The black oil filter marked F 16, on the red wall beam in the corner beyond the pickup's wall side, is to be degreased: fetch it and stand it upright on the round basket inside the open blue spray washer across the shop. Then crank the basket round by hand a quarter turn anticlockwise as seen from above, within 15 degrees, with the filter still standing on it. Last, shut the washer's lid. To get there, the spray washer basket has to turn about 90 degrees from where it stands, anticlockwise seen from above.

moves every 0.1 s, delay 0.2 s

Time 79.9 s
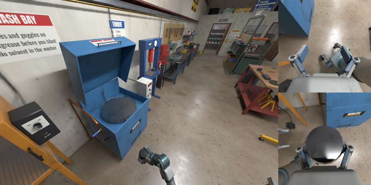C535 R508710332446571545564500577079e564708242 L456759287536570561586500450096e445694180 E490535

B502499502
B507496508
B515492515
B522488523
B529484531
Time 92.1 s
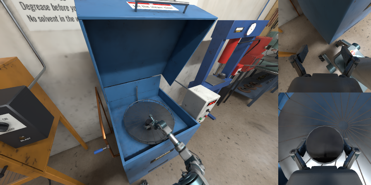C538 R524714393455571554577500564096e590688296 L444758269518570569597500474096e452692159 E475538

R506473492
R507463489499500501500
R504458488499501502493
R494462491497503503500
R483469496495505505483
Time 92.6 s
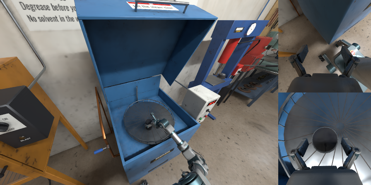C538 R526705390454571554577501564096e595685296 L444758269518570569597500474096e452692159 E475538

R471477501493508508500
R462482504492509510489
R459485505491510511500
R459486505491510511489
R459489506492510510500e457507514
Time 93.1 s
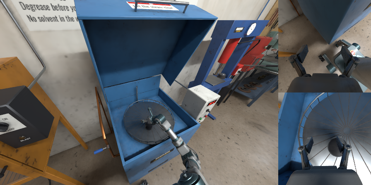C538 R513689389451570552583519552069e586685303 L444758269518571568597500474096e452692159 E475538

R460494508492510510491
R461502511492509510500
R463508515493509510494
R464515518493509510500
R465521519493509509494
